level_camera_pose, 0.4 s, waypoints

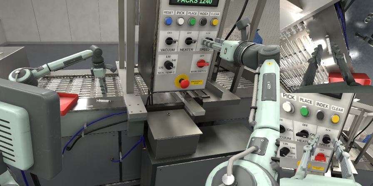R 271 107 636, -20 0 98, 98 0 20, 46. L -190 449 873, 10 99 11, 3 10 -99, 27. Camera 1446, 2 46 89, 100 -4 0
R568527409480500598598500520046 L453612468510599511503510401027

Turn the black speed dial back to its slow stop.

R567527411480500598598500520046 L452612468
